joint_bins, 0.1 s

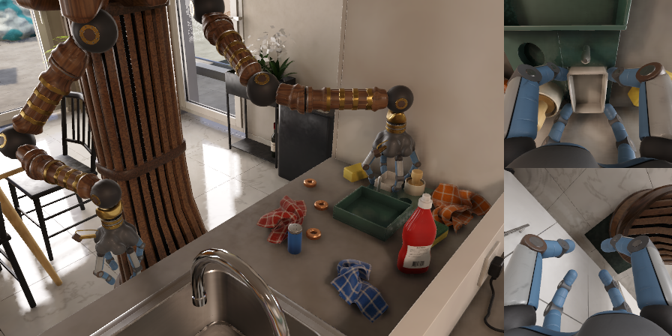R joints -40 -47 43 125 30 -87 -84, 278 -436 780, 0 0 -100, 0 100 0, 70, tips 0 -45 179, 45 0 179, 0 45 179, -45 0 179. L joints -30 62 74 65 -60 -89 8, 827 268 953, 1 5 -100, -78 -62 -4, 88, tips 0 55 178, 55 -2 178, 2 -53 178, -55 2 179. Torso joints 472. Base. Camera 1223 -991 1686, -54 69 -48, 80 60 -3

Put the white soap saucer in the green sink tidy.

128 128 128 128 128 128 128 91 128 128 128 128 128 128 128 128 128 128 128 128 128 128 128 128 128 128 128 118 128 128 128 129 128 128 128 127 128 127 128 128 128 128 128 128
